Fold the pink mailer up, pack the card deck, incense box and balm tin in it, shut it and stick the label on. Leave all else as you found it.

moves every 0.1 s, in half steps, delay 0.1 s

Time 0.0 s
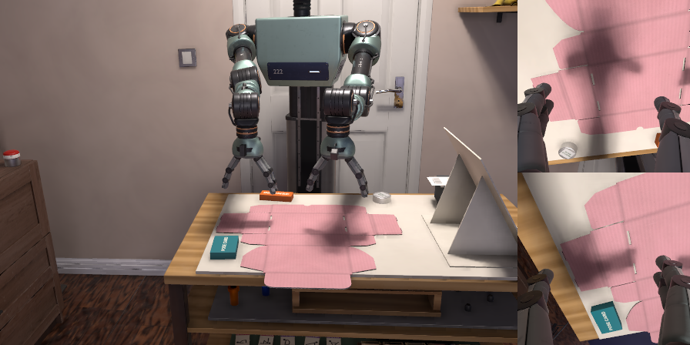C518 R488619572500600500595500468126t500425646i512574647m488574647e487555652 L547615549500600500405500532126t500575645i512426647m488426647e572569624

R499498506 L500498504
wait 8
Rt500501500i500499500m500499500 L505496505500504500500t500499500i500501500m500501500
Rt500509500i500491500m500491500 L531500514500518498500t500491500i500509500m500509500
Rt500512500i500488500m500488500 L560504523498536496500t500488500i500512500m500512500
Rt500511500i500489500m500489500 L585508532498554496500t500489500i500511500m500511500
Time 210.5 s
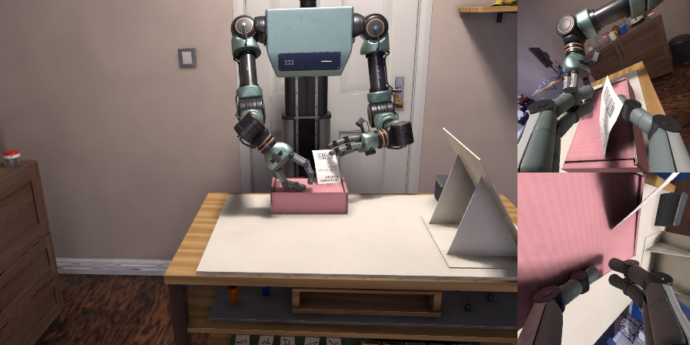C518 R530622585569571484571430495012t500485645i512514646m488514646e490585673 L553606611403517483496555583025t500522646i512479646m488480647e613597700

hold
Rt500485504
hold
L498500500
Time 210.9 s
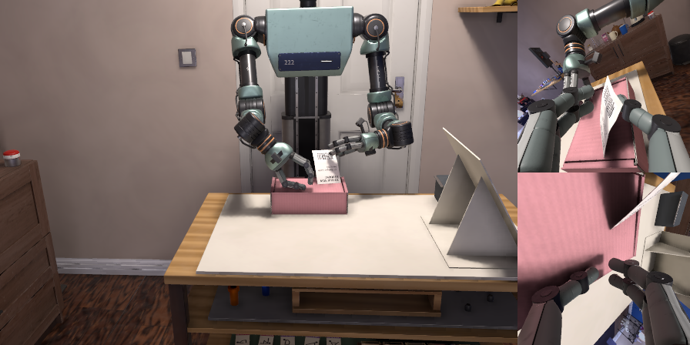C518 R530622584569571484571430495012t500485645i512514646m488514646e490585673 L553607611403517483495555583025t500521646i512479646m488480647e613597701

hold
Rt500486504 Lt500501500
Lt500499500m500501500
R497496506 L494496499492500501500t500495500i500504500m500505500
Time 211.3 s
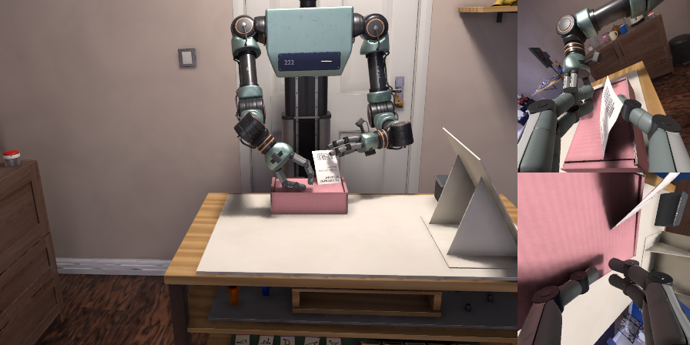C518 R530622584569571484571430495012t500485645i512514646m488514646e490585673 L553607611403517483495555583025t500521646i512479646m488480647e613597700

R497472506 L487490494478500501500
R477456507t500488504 L479484491468500502500t500495500i500504500m500505500
R447452508t500497501 L477482491463500504500t500495500i500504500m500505500
R426462509t500509498 L469490490465500504500t500495500i500504500m500505500
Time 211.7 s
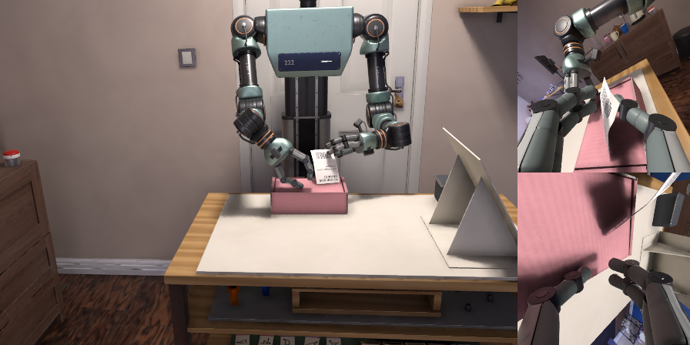C518 R528618585568571485571430494024t500473648i512514646m488514646e489585673 L551605610403514482495566575016t500517645i512483646m488484647e611597700

R418470508t500512497 L460500483468500502500t500495500i500504500m500505500
R429478508t500510497 L454508478471500503500t500495500i500504500m500506500
R445484506 L454512476476500501500t500495500i500504500m500506500
R467490504 L456516479478500501500t500495500i500504500m500506500
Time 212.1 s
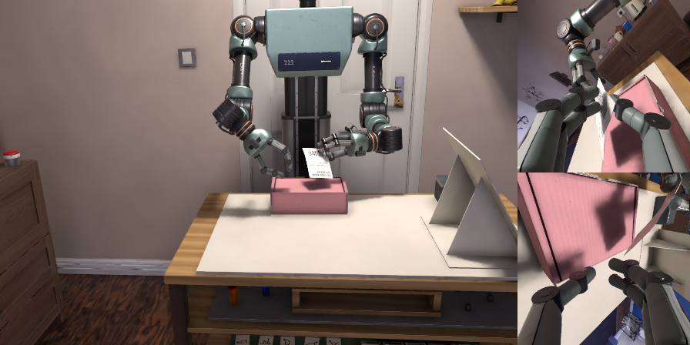C518 R512611587569571485571430494014t500482646i512514646m488514646e478585673 L543605606402506479493581558006t500511646i512487646m488489647e604597698

R488494503 L460514479478498501500t500501500i500505500m500505500
Rt500501500 L471510487484498502500t500502500i500505500
L487502494i500505500m500501499
Lt500498499i500500499m500502499
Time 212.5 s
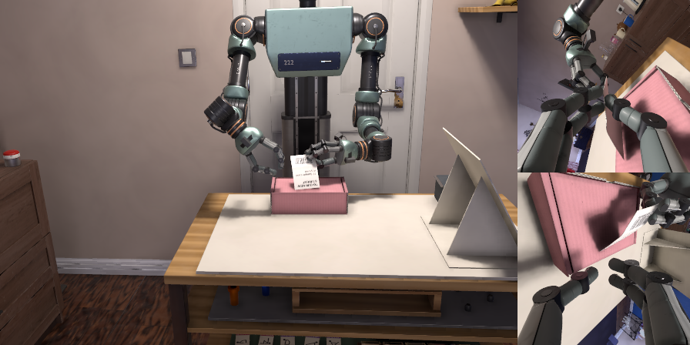C518 R508610587569571485571430494013t500484646i512514646m488514646e474585673 L535608602402502478492589546000t500509646i512491647m488494647e597596693

Lt500491497i500504498m500506497
Lt500486494i500507496m500510496
Lt500486494i500510496m500511495
hold
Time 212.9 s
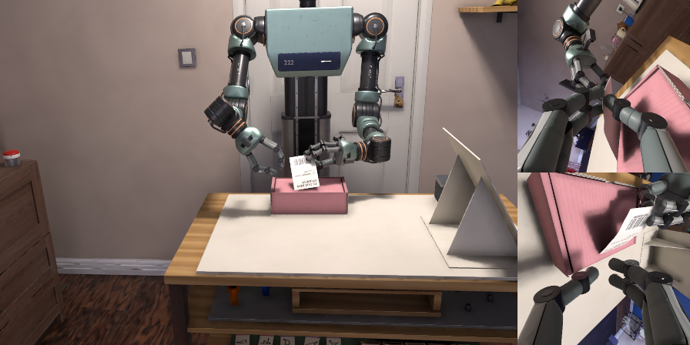C518 R508610587569571485571430494012t500485646i512514646m488514646e474585673 L535608601402502478492589544000t500508645i512493646m488496646e597596693

L503498504i500510495
Lt500487493i500510495m500512494
hold
hold
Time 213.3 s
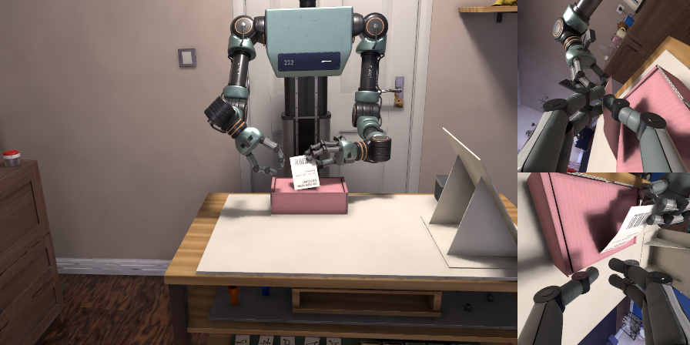C518 R508610587569571485571430494012t500485646i512514646m488514646e474585673 L535608602402502478492589545000t500508645i512494646m488496646e597596694

L498498500491506509500
L497500496483508520500
R500498502 L497506494489508521500
L499514494500504514500
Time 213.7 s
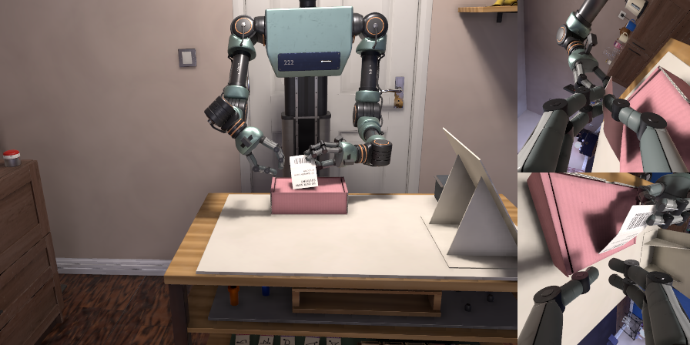C518 R508610587569571485571430494012t500485646i512514646m488514646e474585673 L534608601402494481487591540000t500507645i512494646m488497646e597595690

L500516498513502506500
L500516502526500501500
L501514508532500498500
L501512510535500496500
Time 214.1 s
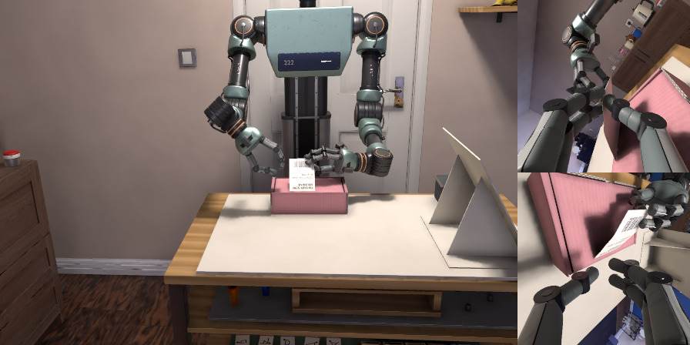C518 R508610587569571485571430494012t500485646i512514646m488514646e474585673 L534611600402489482482586548000t500507645i512494646m488497646e598594687

L501510508535500496500
L501510506535500496500
L501508506534500498500
L502506504532500498500
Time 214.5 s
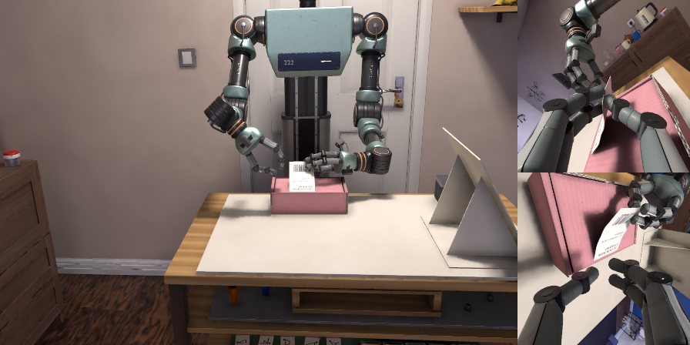C518 R508610587569571485571430494012t500485646i512514646m488514646e474585673 L534614602402497480484572568000t500507645i512494646m488497646e598595690

L500502504520500498500
L500500502508500499500
hold
hold
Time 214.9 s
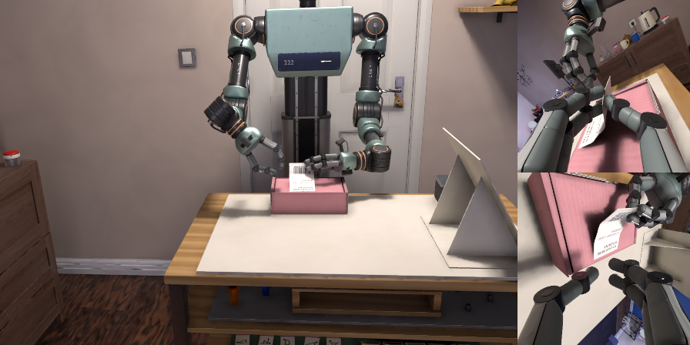C518 R508610587569571485571430494012t500485646i512514646m488514646e474585673 L534615602402501480485560578000t500507645i512494646m488497646e597595691

R524504501
R549510498
R565514498 L502500502
R569516496
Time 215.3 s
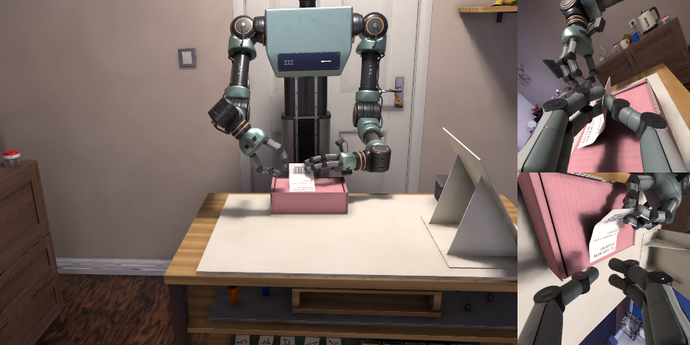C518 R512612586569571485571430494012t500485646i512514646m488514646e478585673 L534615602402501480485560578000t500507645i512494646m488497646e597595691

R569518496 L500500500
R563520497502502502500 L500500500
R542528501
R520536504500500500500 L500500502
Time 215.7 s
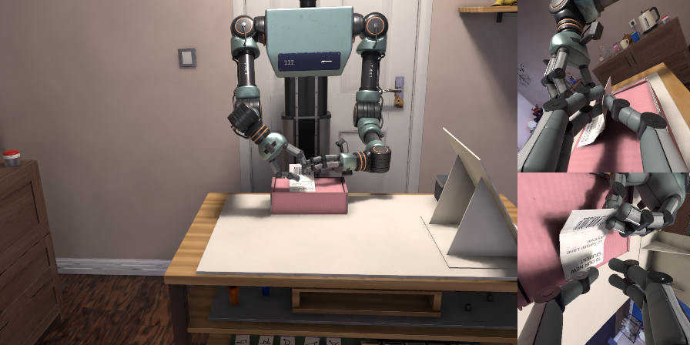C518 R527616585568572485572430494012t500485646i512514646m488514646e489585673 L534616602402501480485560578000t500507645i512494646m488497646e597595690

R505532505 L500500502
R500520504
R498512502
R500512502
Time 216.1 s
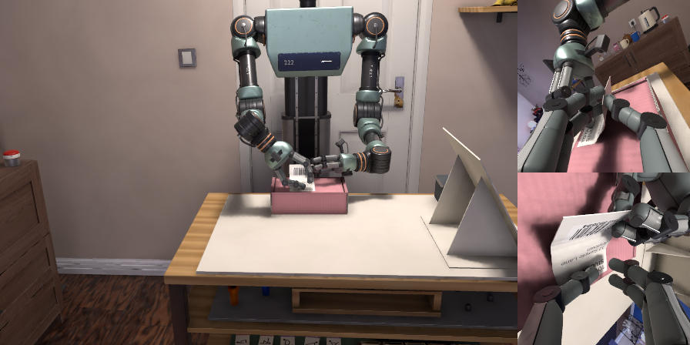C518 R529622585568571485571430494011t500486645i512514646m488514646e490586674 L534616602402501480485560578000t500507645i512494646m488496646e598595690

R500510502
R502506502t500495501 L500498500
Rt500493502
Rt500492503
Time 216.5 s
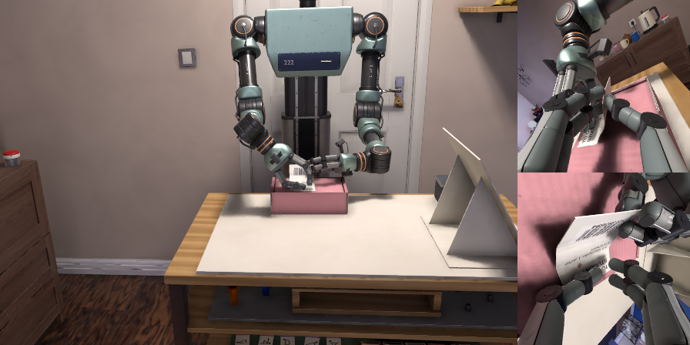C518 R529623585568572485572430494007t500490643i512514646m488514646e490586674 L534616602402501480485560578000t500507645i512494646m488497646e598595690

Rt500491503 Lt500490495i500507497m500510495
Rt500491504 Lt500497499i500502499m500503499
Rt500490504 Lt500501500i500499500m500499500
Rt500489504 Lt500502500i500498500m500498500
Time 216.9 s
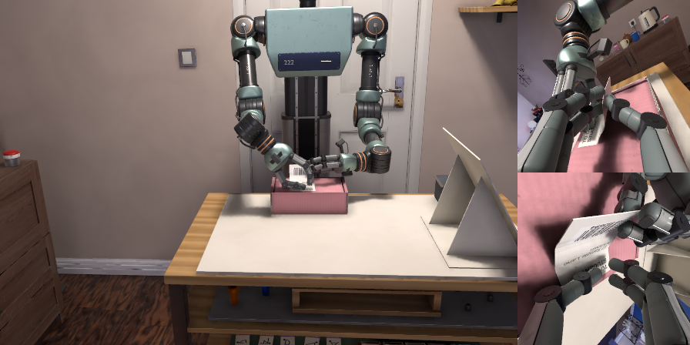C518 R529623585568572485572430494008t500489643i512514646m488514646e490586674 L534616602402501480485560578000t500508645i512493646m488497646e598595690

Rt500489504 Lt500503500i500497500m500496500
Rt500488504 Lt500504500i500495500m500495500
Lt500514500i500487500m500485500
Rt500487504 Lt500516500i500489500
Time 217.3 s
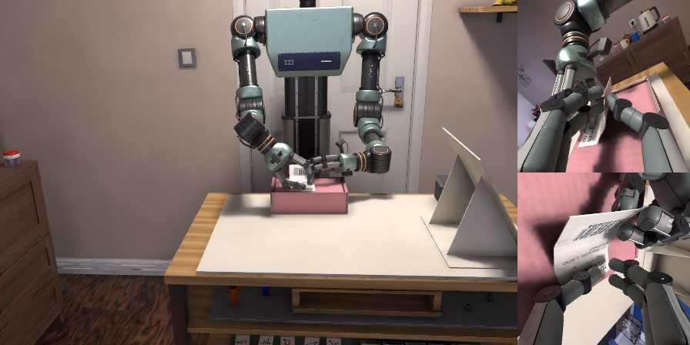C518 R529623585568571485572430494009t500488644i512514646m488514646e490585674 L534616602402501480485560578001t500510645i512491646m488493646e598595690

Rt500486504 Lt500516500i500492501m500489500
Rt500486505 Lt500512500i500496501
Rt500485505 L499496506
L501492524
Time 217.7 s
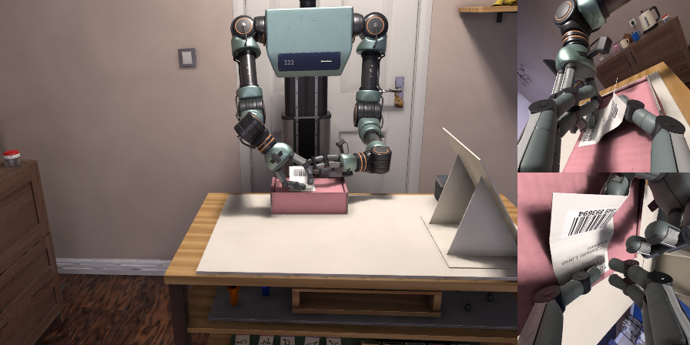C518 R529623585568571485571430494009t500488644i512514646m488514646e490585674 L534616601402501480485560578026t500524644i512480646m488481646e598595690

L505486541t500497501
Rt500485504 L518478551t500493501
L533472548t500492500
Rt500484504 L551470530t500495500
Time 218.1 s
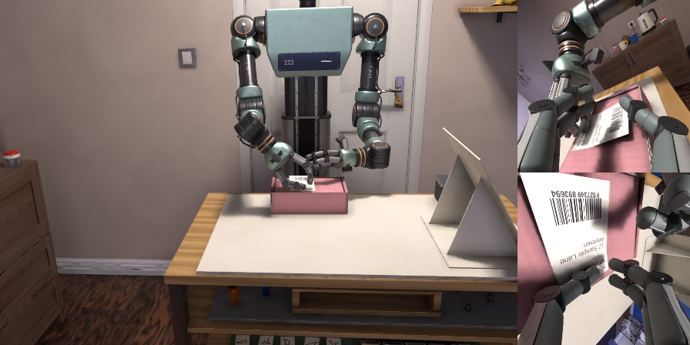C518 R529623585568571485571430494010t500487645i512514646m488514646e490585673 L536613608402501480485560578031t500527646i512479647m488480646e598597698

L561470509
L565472496
Rt500484504 L559476493
L539484497
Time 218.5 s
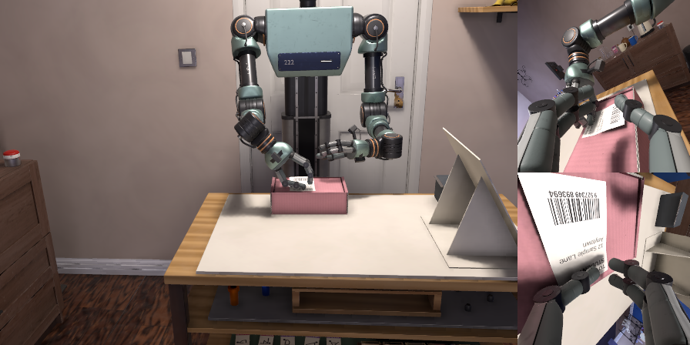C518 R530622585568571485571430494011t500486645i512514646m488514646e490585673 L548608612402501480485560578026t500522645i512479647m488480646e608597702

Rt500483504
hold
hold
hold
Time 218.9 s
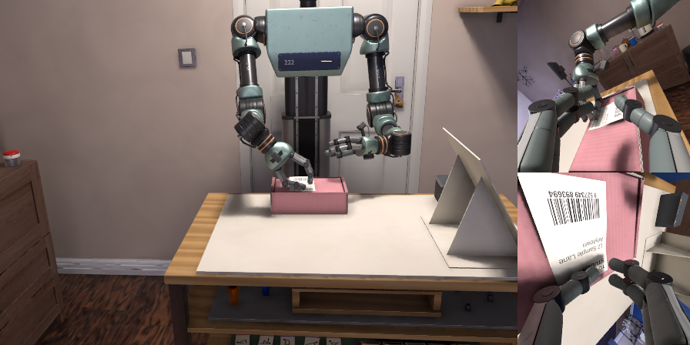C518 R530622585568571485571430494011t500486645i512514646m488514646e490585673 L553606612402501480485560578026t500522645i512479647m488480646e613597702

hold
L498500498
L496500498
Rt500484504
L498498500
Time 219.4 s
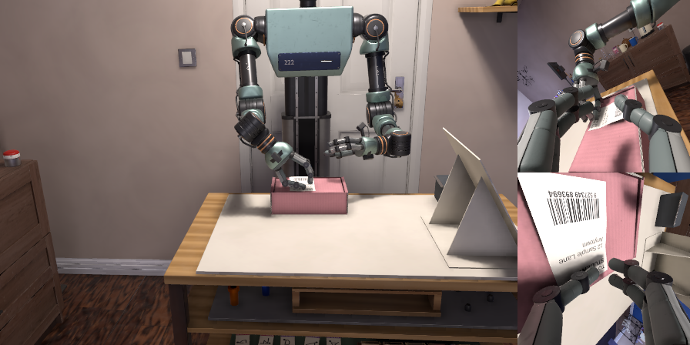C518 R530622585568571485571430494011t500485645i512514646m488514646e490585673 L552606611402501480485560578026t500522645i512479647m488480646e612597702

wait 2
R498504502501500494500t500485504
R498496502500500486500
R497500508498500480500
R498506518499500478500t500489503
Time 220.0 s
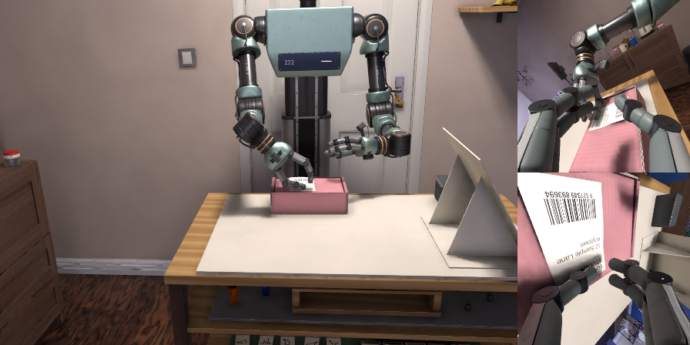C518 R530621585572568485568427494015t500482646i512514646m488514646e489586673 L552606611402501480485560578026t500522645i512479647m488480646e612597702

R501510538t500491502
R503510557501500494500t500492502
R506510565t500492502
R506510565t500493502
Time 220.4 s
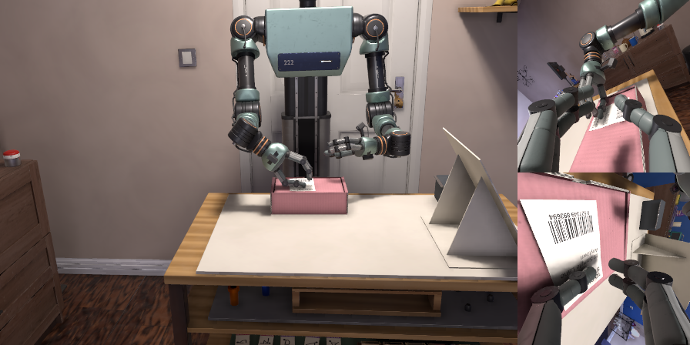C518 R530621591578560484560420495015t500482646i512514646m488514646e487589680 L552606611402501480485560578026t500522645i512479647m488480646e612597702

R506510565t500493502
R507508561t500494502
R516508552
R528506540t500495501
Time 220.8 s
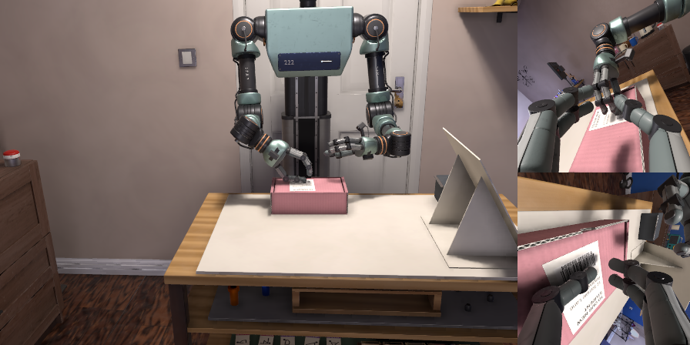C518 R531622603578560484560420495014t500483646i512514646m488514646e488594692 L552606611402501480485560578026t500522645i512479647m488480646e612597702

R537504514
R538504488t500495501
R524502465
R506502450
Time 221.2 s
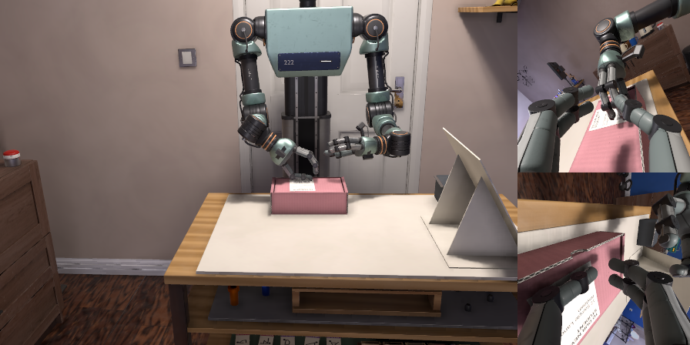C518 R538622606578560484560420495013t500484646i512514646m488514646e494594694 L552606611402501480485560578026t500522645i512479647m488480646e612597702

R497500443t500495502
R493500441t500495502
R493500443t500495502
R492500445
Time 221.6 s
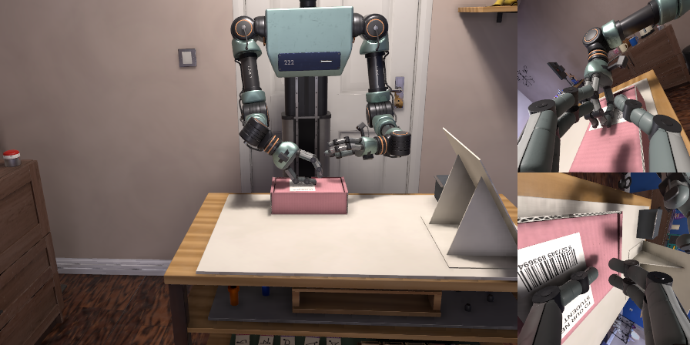C518 R538622595579560485560420495012t500484645i512514646m488514646e493591683 L552606611402501480485560578026t500522645i512479647m488480646e612597702

R494500447t500495502
R496498453
R495500471
hold
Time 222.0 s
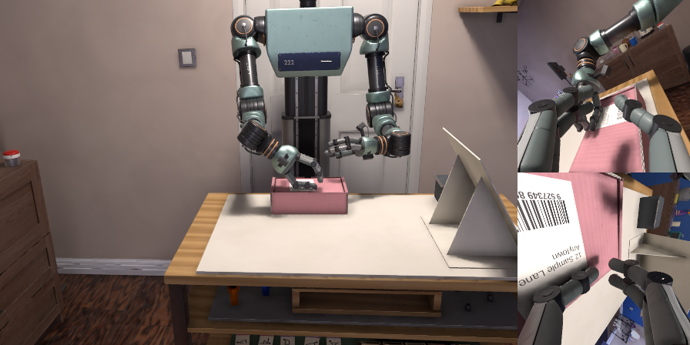C518 R537622584579560485560420495012t500485646i512514646m488514646e491585673 L552606611402501480485560578026t500522645i512479647m488480646e612597702

hold
Rt500495501
R498496502t500491501i500504500m500504500 L502498502t500504500i500495500m500495500
R489474507t500481500i500512500m500513500 L508494503t500512500i500487500m500487500
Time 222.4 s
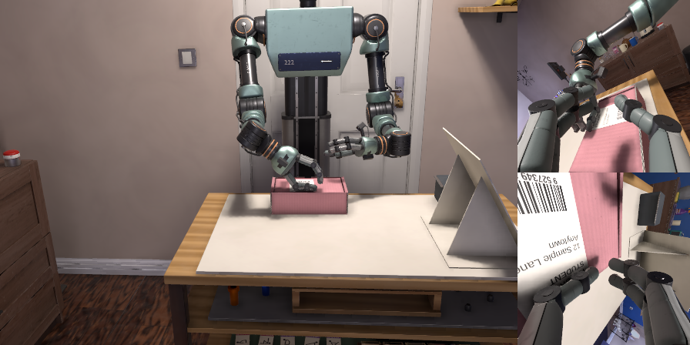C518 R537622583579560485560420495012t500485646i512514646m488514646e491584671 L552606611402501480485560578026t500522645i512479647m488480646e612597702

R476452513498502502500t500471499i500520500m500521500 L514490504t500520500i500479500m500479500
R447448526496504502500t500470498i500525500m500526500 L522486505t500518500i500482500m500481500
R421460541496506502500t500485499 L526486505
R406468547496506502500t500496500i500512500 L529484508
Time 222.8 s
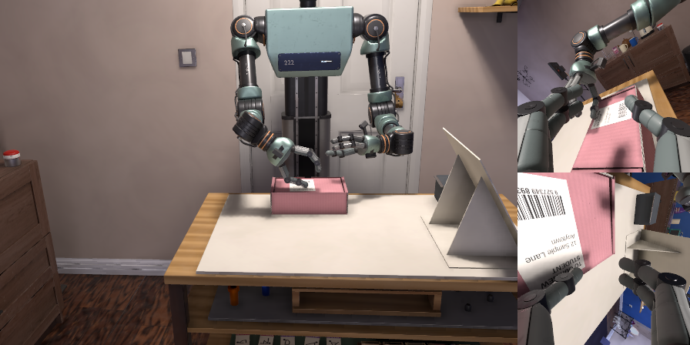C518 R532615585578561482561421495054t500459646i512531647m488531647e488586675 L555604611402501480485560578059t500539646i512463647m488463647e615597702

R404470547496506502500 L532480506m500498500
R402470547496506503500 L536480506
R404472547494506503500t500501500 L536480504i500499500
R406472545494506503500 L534480506
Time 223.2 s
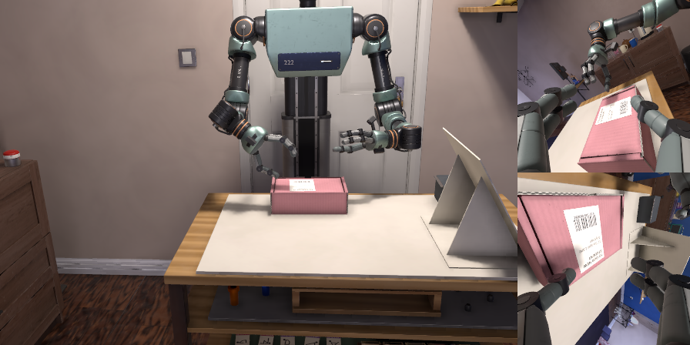C518 R511609594575562477562422494070t500455645i512542647m488542646e472591685 L562601612402501480485560578069t500544646i512458647m488457646e622596703

R406472545496506502500 L530482506
R412472544496506502500 L526484505
R423476539496506502500 L522486505
R440480529496504502500 L518490504
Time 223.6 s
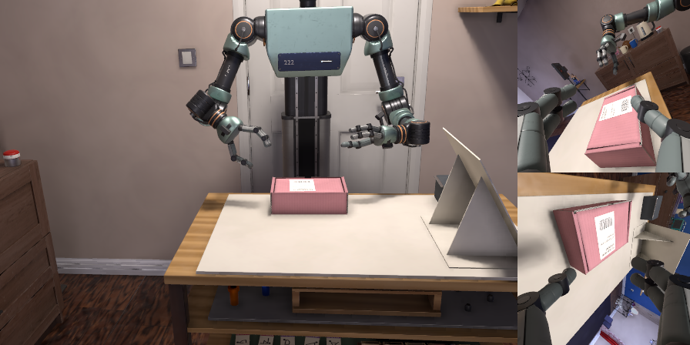C518 R492603603573562471564423494070t500456645i512543647m488543646e450587697 L568597613402501480485560578069t500544646i512457647m488457646e629594704

R461486520 L514494504
R481492510498502500500 L510496501
hold
L502498502
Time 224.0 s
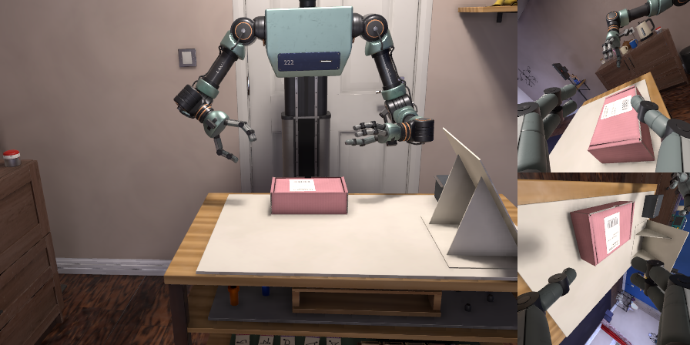C518 R483600608572562468564423494070t500456645i512543647m488543646e438581704 L571596613402501480485560578069t500544646i512457647m488457646e632593704

hold
hold
hold
hold
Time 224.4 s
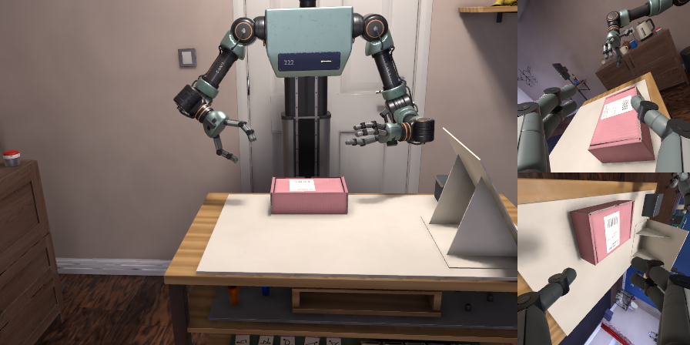C518 R483600607572562468564423494070t500456645i512543647m488543646e438581704 L571596613402501480485560578069t500544646i512457647m488457646e632593704

hold
hold
hold
L500498502
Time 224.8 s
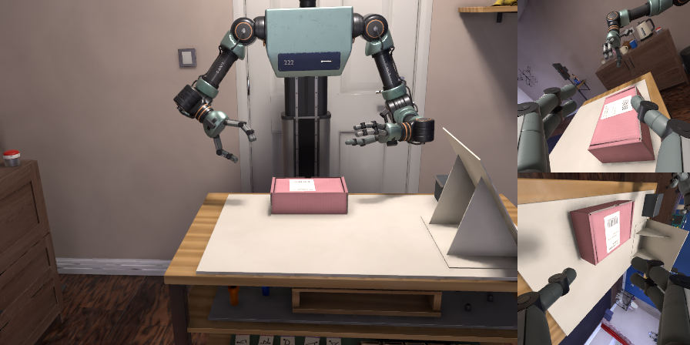C518 R483600607572562468564423494070t500456645i512543647m488543646e438581704 L571596613402501480485560578069t500544646i512457647m488457646e632593704

done
